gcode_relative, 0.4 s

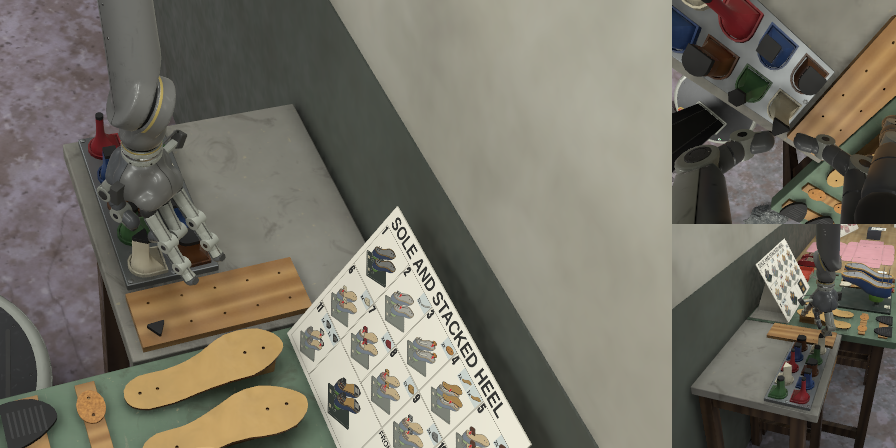R 482 -189 106, 0 -1 -100, 71 -71 1, 22, tips 0 -24 158, 30 123 158, 0 22 160, -30 119 162. Base. Camera 401 -1342 1437, 22 64 -74, 97 -20 12

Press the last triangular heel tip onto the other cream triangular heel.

G91 G1 X2.5 Y-23.0 Z-3.0 A0.0 B-0.1 C14.2 S26.1
